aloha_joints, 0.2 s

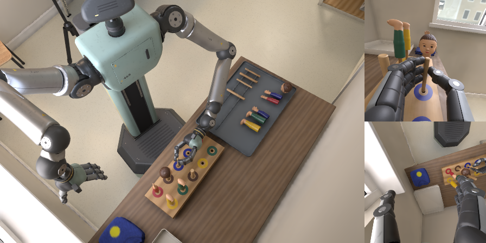R joints -5 141 11 103 -76 50 27, 431 -441 462, 0 0 -100, 0 100 0, 126, tips 0 -75 145, 23 74 147, 0 74 147, -23 74 147. L joints 34 39 -76 98 -4 21 132, 471 -79 118, 22 -97 -7, -97 -22 4, 5, tips 0 13 145, 23 -9 146, 0 -10 146, -23 -10 146. Torso joints 771. Base. Camera 882 -292 1454, -37 24 -90, 64 76 -6
[0.589, 0.687, -1.330, 1.714, -0.067, 0.359, 2.307, 0.04, 0.000, 0.013, 0.145, 0.023, -0.009, 0.146, 0.000, -0.010, 0.146, -0.023, -0.010, 0.146, -0.092, 2.463, 0.188, 1.802, -1.334, 0.864, 0.474, 1.00, 0.000, -0.075, 0.145, 0.023, 0.074, 0.147, 0.000, 0.074, 0.147, -0.023, 0.074, 0.147, 0.771, 0.000, 0.000, 0.000]

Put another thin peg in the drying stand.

[0.585, 0.682, -1.332, 1.705, -0.065, 0.363, 2.301, 0.00, 0.000, 0.006, 0.142, 0.023, -0.005, 0.145, 0.000, -0.005, 0.144, -0.023, -0.006, 0.145, -0.092, 2.463, 0.188, 1.802, -1.334, 0.864, 0.474, 1.00, 0.000, -0.075, 0.145, 0.023, 0.074, 0.147, 0.000, 0.074, 0.147, -0.023, 0.074, 0.147, 0.771, 0.000, 0.000, 0.000]
